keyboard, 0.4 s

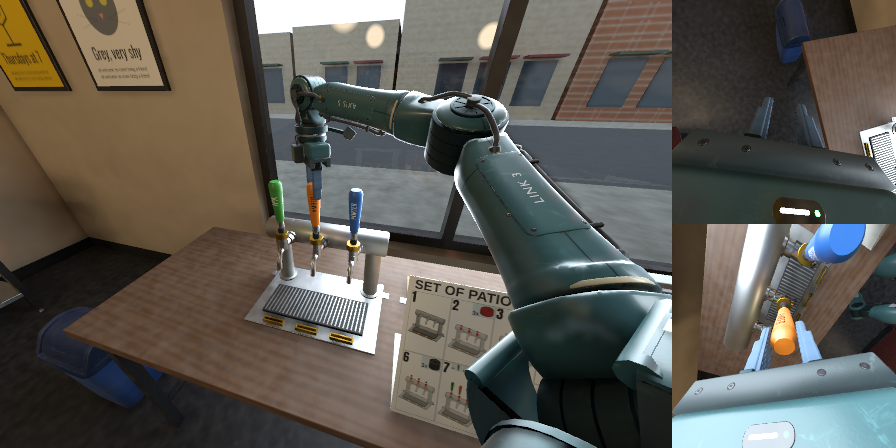R -53 211 517, 0 100 0, 37 0 -93, 33. L -581 220 121, -41 84 35, 66 1 76, 32. Base. Head -29 30. Camera 606, 0 51 86, 100 0 0

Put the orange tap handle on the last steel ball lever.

R> e41 x10
